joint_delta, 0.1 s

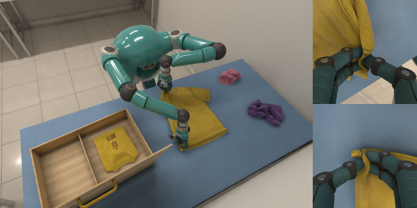R joints 120 29 -95 58 -92 66 57, 688 -14 28, 33 -2 -94, -94 -2 -33, 0, tips 0 -8 142, 12 9 144, -12 9 144. L joints 129 49 -79 131 -76 84 -27, 326 39 119, 5 4 -100, -72 -69 -6, 0, tips 0 5 142, 12 -7 145, -12 -6 144. Torso joints 384. Base. Camera 968 -374 1030, -50 28 -82, 42 90 5

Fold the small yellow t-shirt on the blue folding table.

R500500500500499500500499t500522487i500482491m500482491 L508521515506523511488500t500479487i500519491m500518491 B500500500
